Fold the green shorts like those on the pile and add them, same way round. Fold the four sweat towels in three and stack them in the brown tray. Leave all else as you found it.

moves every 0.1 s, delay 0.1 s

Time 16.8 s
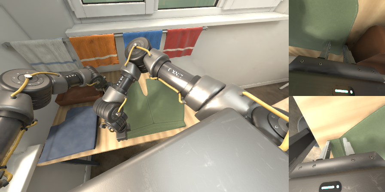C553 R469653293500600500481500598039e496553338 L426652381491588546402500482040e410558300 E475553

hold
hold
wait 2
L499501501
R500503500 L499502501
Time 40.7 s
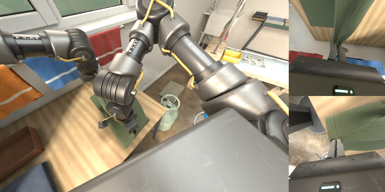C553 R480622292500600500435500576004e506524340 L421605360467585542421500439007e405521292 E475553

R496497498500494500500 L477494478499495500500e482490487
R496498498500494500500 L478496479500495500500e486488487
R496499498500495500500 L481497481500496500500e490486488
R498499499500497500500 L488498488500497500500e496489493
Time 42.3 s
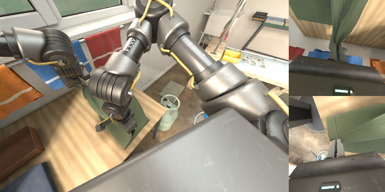C553 R478620291500600500427500568004e505523339 L409602348464585539427500432007e396513285 E475553

hold
hold
hold
hold
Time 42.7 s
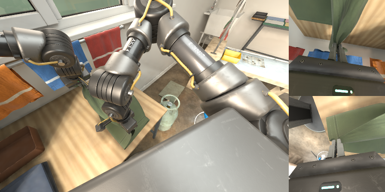C553 R478620291500600500427500568004e505523339 L409602348464585539427500432007e396513285 E475553

hold
hold
hold
hold
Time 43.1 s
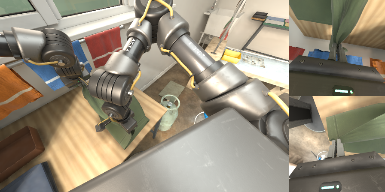C553 R478620291500600500427500568004e505523339 L409602348464585539427500432007e396513285 E475553

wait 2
R503504504498500502500 L504507505
R507508508496500504500 L509514510500501501500
R510511511494500506500 L513520514500502501500
R511511512493500506500 L513521515
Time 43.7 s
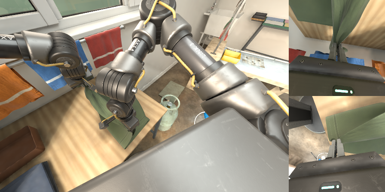C553 R479622293496600496427500568004e509526342 L411606351464585539426500432007e398516288 E475553

R510512511493500507500 L513521515501502500500
R510513511493500507500 L513522515
R510513511492499507500 L514523516501502501500
R511514512491500507500 L515524517500502501500
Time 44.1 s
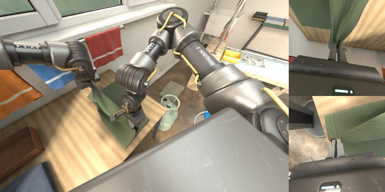C553 R483627298487598487427500568004e523535351 L416614357465584540425500434007e403523292 E475553

R511514513491500508500 L517525518500502501500
R512515512492500508500 L517524519500502500500
R511515512492500508500 L517524519501502500500
R511515512491500508500 L516524519501502500500
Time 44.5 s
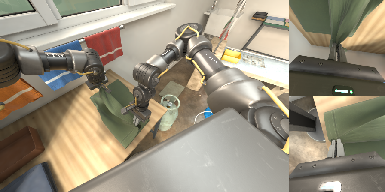C553 R487633302477594476427500568004e544547358 L423624364465584541423499436007e410531298 E475553

R511515512491500508500 L516524519501503500500e517527509
R511515512491500508500 L516524519e517530508
R510516512492500508500 L516523519500502500500e516535507
R510516512492500508500 L516523519500502500500e518536506
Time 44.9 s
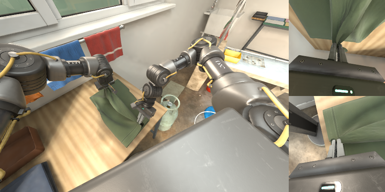C553 R491639307468588465427500568004e564558358 L429633371466584543421500439007e417542301 E475553

R510515511492500508500 L515521519e520532505
R510514510492500508500e521511493 L515520518501502500500e523529503
R509513510493500507500e526514491 L514519518501502500500e524526502
R508513510493500507500e524516490 L513519517501502500500e525528502
